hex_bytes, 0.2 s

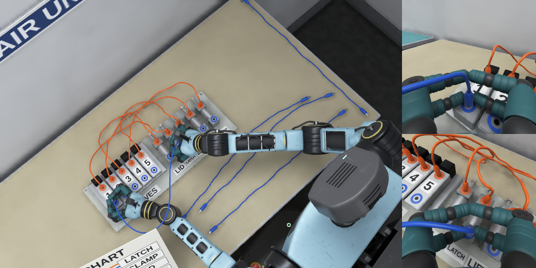R -165 1624 533, -68 68 26, 29 -7 95, 0, tips 19 -4 110, 19 6 111, -19 12 109, -19 -11 109. L -380 1627 341, -95 17 27, 27 0 96, 0, tips 19 6 108, 19 -7 109, -19 -12 109, -19 12 109. Base. Camera 1703, -4 94 33, 100 4 0

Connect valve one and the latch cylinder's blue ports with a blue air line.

7F0804813800800800FFF800800800800800800800800800800800800800800800800800800FFF800800800800800800800800800800800800800800800
